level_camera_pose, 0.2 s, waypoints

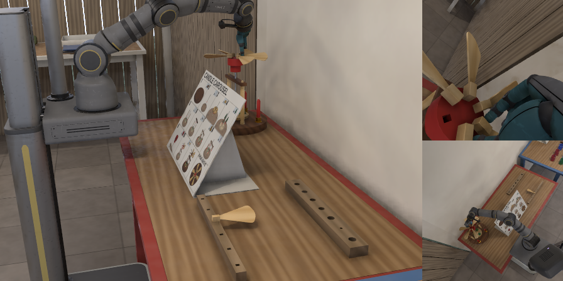R 113 311 1834, 5 100 -1, 11 0 99, 9, tips 13 24 104, 13 55 105, 6 36 60. Base. Camera 594, -1 34 94, 100 2 0
R528578709505600499511500599009t500500500i500500500m500500500 B500500500

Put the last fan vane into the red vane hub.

R528578709505600499511500599010m499500502
